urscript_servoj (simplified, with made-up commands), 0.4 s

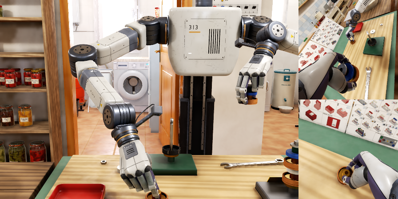R joints 66 42 -93 75 73 -24 44, 659 -177 41, -3 42 -91, 100 7 0, 9, tips 16 29 124, 16 61 125, 6 45 62, -10 42 56, -22 42 51. L joints 59 53 -60 138 58 -77 38, 408 106 235, 0 0 -100, -76 66 0, 51, tips 15 -13 124, 24 -79 125, 6 -79 126, -10 -43 56, -22 -42 51. Torso joints 728. Base. Camera 1378 -158 423, -98 -5 -20, -5 100 0
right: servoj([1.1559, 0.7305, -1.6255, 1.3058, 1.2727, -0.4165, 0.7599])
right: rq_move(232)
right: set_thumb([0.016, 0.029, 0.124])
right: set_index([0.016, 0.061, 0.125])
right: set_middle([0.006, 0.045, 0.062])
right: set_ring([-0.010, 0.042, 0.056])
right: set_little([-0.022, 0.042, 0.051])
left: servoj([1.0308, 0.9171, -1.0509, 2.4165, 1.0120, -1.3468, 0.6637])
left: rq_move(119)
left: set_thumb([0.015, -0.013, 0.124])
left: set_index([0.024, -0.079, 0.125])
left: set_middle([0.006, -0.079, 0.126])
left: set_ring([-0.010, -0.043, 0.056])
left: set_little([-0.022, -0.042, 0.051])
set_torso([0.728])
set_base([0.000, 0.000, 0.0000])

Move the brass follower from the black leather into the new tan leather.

right: servoj([1.1545, 0.7295, -1.6256, 1.3048, 1.2707, -0.4159, 0.7611])
right: rq_move(214)
right: set_thumb([0.016, 0.025, 0.124])
right: set_index([0.016, 0.065, 0.125])
right: set_ring([-0.011, 0.042, 0.057])
right: set_little([-0.021, 0.042, 0.051])
left: servoj([1.0327, 0.9167, -1.0497, 2.4180, 1.0141, -1.3491, 0.6650])
left: rq_move(158)
left: set_thumb([0.016, -0.031, 0.122])
left: set_index([0.022, -0.069, 0.124])
left: set_middle([0.006, -0.070, 0.124])
set_base([0.000, 0.000, 0.0001])
